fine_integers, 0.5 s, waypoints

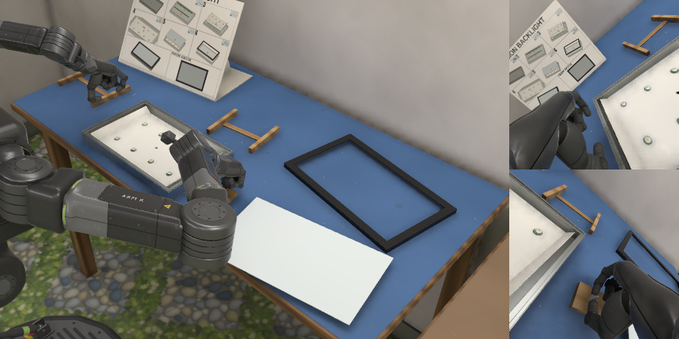R 493 -249 14, 0 0 -100, 100 1 0, 1, tips 18 34 106, 20 57 108, 6 43 68, -10 40 61, -21 40 55. L 484 186 103, 0 0 -100, -100 0 0, 30, tips 16 -15 107, 16 -79 108, 7 -43 74, -10 -41 66, -22 -39 60. Base. Camera -258 -1055 971, 57 53 -63, 68 -73 0
49276,-24852,1383,22148,22271,23,94,1760,3421,10596,2018,5707,10798,648,4323,6779,-955,4025,6087,-2070,3983,5481,48439,18585,10271,-22234,22189,-20,3040,1591,-1550,10732,1589,-7868,10752,653,-4312,7427,-958,-4052,6565,-2171,-3911,6001,0,0,0

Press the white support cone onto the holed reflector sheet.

49308,-24532,3957,22152,22275,23,0,1875,4470,10064,2081,4625,10163,634,4337,6335,-955,4025,5787,-2109,4046,5173,48425,20749,10333,-22233,22187,-12,3076,1641,-1484,10737,1591,-7880,10754,654,-4313,7437,-961,-3998,6482,-2151,-3896,5930,12,26,0
